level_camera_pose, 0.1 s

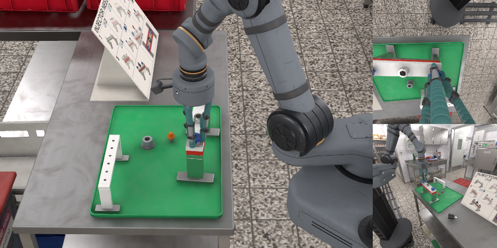R -5 943 1094, 0 100 1, 63 0 -78, 25. Camera 1090, -2 63 77, 100 3 0
R499736523500600501563500422025

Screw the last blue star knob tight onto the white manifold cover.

R499736523499600501522501402015
